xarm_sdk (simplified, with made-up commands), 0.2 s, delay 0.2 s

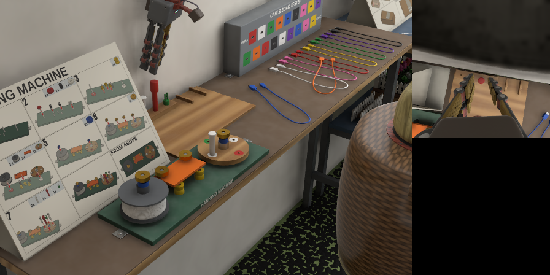R 719 45 161, 26 6 -96, 17 -99 -1, 33. Base. Camera -178 1136 761, 48 -71 -51, -83 -56 0
arm.set_servo_cartesian([719.0, 45.3, 160.8, -179.4, -15.6, 9.6])
arm.set_gripper_position(215)
base.move(0.0, 0.0, 0.0)

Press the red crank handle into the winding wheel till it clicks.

arm.set_servo_cartesian([719.1, 45.3, 154.5, -179.6, -15.9, 9.7])
